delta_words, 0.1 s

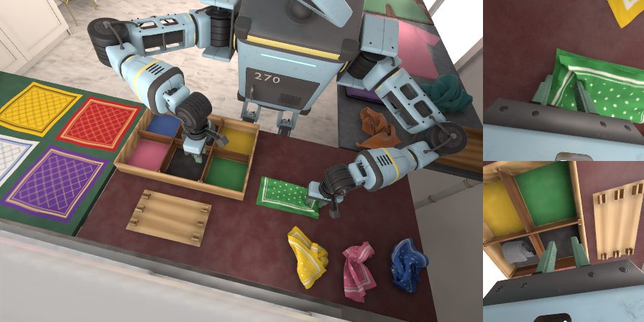R -83 624 388, 1 100 0, -23 0 -97, 30. L 350 779 289, -1 100 -1, -98 0 21, 42. Base. Camera 793, 7 86 51, 100 -9 0

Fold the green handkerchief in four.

R near 1 L right 1 down 4 tipaway 0 B500500500
